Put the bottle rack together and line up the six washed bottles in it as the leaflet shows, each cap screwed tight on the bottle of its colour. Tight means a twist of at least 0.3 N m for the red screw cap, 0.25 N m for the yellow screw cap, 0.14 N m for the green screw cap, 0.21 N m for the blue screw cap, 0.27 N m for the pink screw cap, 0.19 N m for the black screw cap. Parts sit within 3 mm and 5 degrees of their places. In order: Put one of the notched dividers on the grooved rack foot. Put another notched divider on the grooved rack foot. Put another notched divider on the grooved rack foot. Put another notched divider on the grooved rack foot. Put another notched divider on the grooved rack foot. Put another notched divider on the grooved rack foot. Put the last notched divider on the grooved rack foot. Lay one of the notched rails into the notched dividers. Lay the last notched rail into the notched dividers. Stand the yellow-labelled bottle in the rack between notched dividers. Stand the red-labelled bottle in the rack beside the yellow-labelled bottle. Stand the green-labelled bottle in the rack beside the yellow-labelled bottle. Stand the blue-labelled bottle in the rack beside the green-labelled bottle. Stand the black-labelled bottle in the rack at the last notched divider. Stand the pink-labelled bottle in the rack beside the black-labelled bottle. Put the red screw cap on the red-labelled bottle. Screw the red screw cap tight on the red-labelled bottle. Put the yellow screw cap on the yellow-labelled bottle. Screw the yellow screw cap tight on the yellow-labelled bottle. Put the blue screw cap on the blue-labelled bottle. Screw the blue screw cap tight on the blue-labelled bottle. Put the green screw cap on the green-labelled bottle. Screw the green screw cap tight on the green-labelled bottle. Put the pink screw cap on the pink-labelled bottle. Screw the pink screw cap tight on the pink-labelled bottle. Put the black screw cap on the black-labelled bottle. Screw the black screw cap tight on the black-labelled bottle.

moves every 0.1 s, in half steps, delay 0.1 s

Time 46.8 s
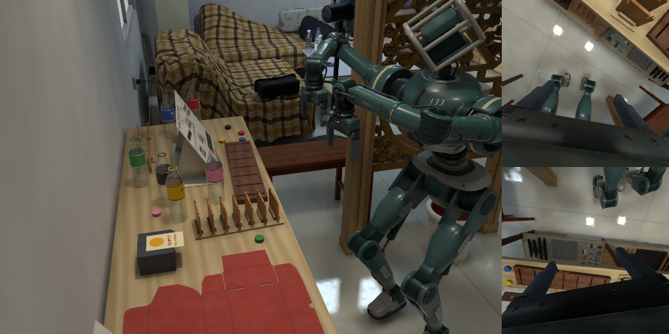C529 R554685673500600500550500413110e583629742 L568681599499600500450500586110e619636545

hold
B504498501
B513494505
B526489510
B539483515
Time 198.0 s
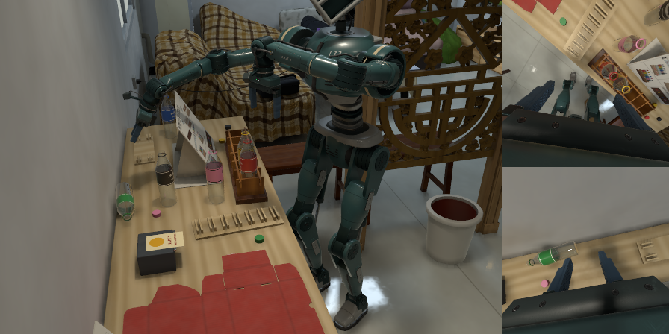C529 R380691656449585490481500598048e461635714 L506650617499600500438500578110e566606573

R500520500
hold
hold
R500500500500500500495
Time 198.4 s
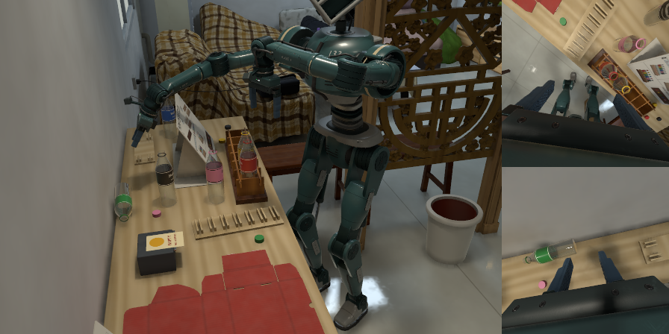C529 R380693656449585490481500598048e462636714 L506650617499600500438500578110e565606573

hold
R500500500500500500495
hold
R500498500500500500495
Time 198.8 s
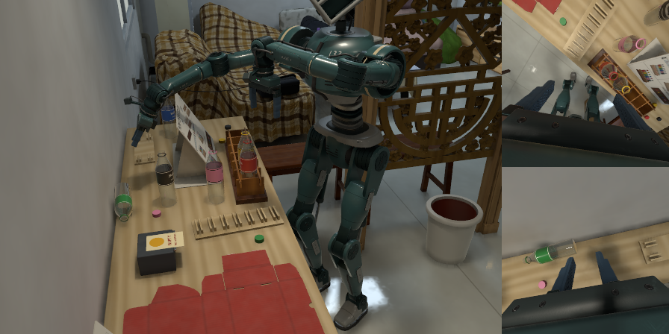C529 R380693656449585490481500598039e462636714 L506650617499600500438500578110e565606573

hold
R500500500500500500495
hold
R500500500500500500495
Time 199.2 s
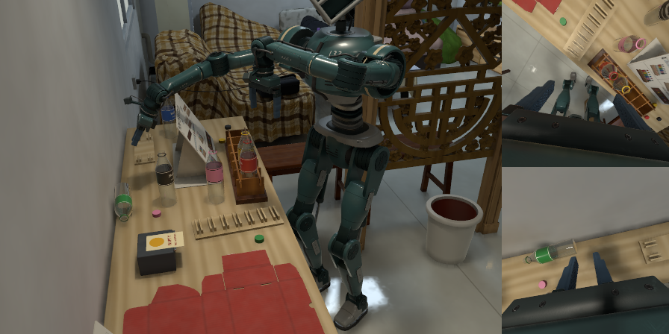C529 R380693656449585490481500598029e462636714 L506650617499600500438500578110e565606573

R500500500
R500500500500500500495
hold
R500500500500500500495
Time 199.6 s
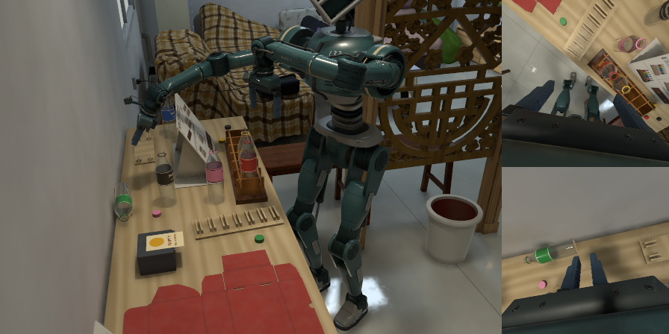C529 R380693656449585490481500598019e462636714 L506650617499600500438500578110e565606573

hold
R500500500500500500496
hold
R500500500500500500497
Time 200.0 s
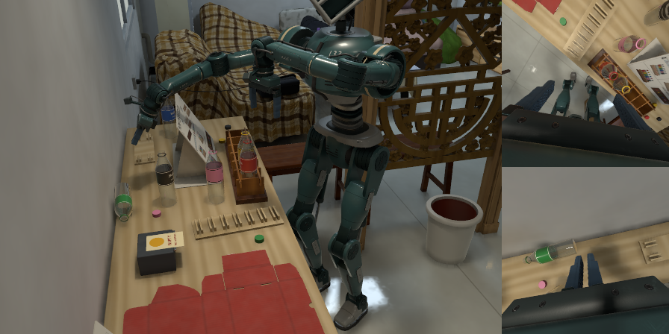C529 R380693656449585490481500598009e462636714 L506650617499600500438500578110e565606573

hold
R500500500500500500497
hold
hold
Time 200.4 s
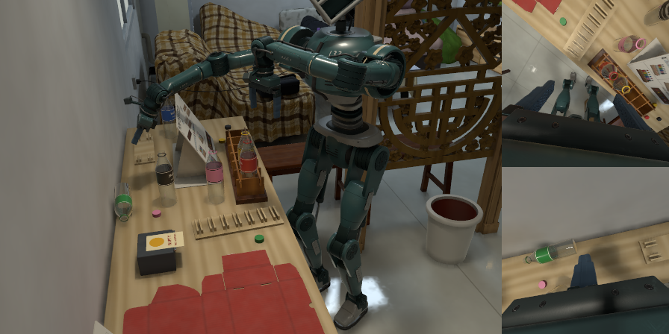C529 R380693656449585490481500598000e462636714 L506650617499600500438500578110e565606573

hold
B501501501
B503505506
B506512514
B510519521
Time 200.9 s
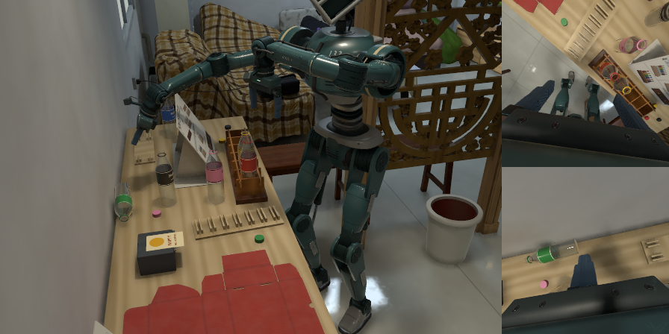C529 R382693648449585489479500598000e462636709 L508650612500600499436500576110e568606570

B513525527
B515530533
B517533537
B518535539
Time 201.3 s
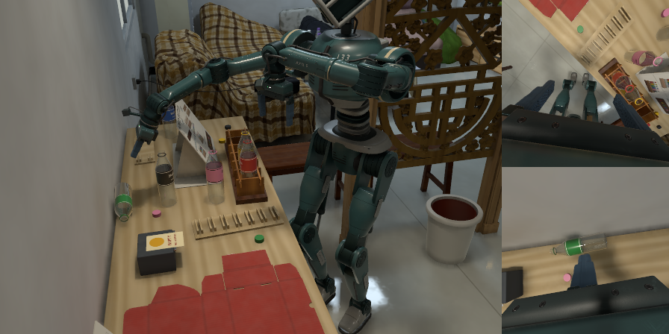C529 R390693614450585484469500595000e463636685 L519650591499600500428500570110e582606556

B518536540
B518536540
B518535539
B516532536
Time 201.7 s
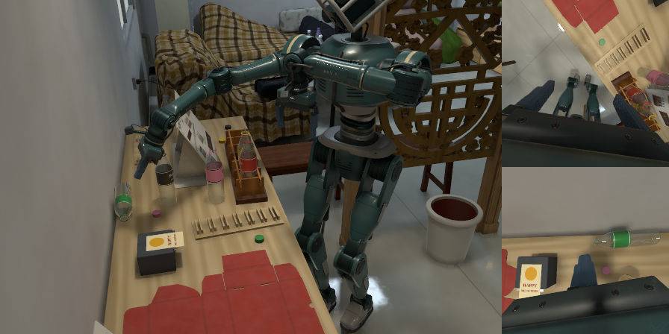C529 R401693580452585479460500591000e468636654 L533650570499600500421500562110e601606540

B514528532
B512523526
B509517519
B506511512
